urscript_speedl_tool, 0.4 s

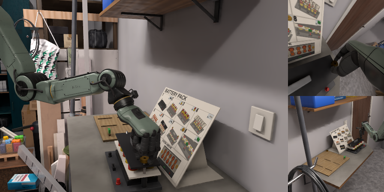R 8 334 669, 0 100 0, 78 0 -63, 12, tips 19 35 149, 21 78 150, 8 53 81, -13 50 72. Base. Camera 453, 0 20 98, 100 -2 0

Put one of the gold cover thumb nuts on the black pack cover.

speedl(in_tool([0.000, 0.000, 0.000, 0.00, 0.00, 0.00]), a=5)
rq_move(225)
set_thumb([-0.004, -0.022, 0.004])
set_index([-0.003, 0.023, 0.004])
set_middle([0.000, -0.001, 0.009])
set_ring([0.000, -0.003, 0.008])
set_base([0.000, 0.000, 0.000])
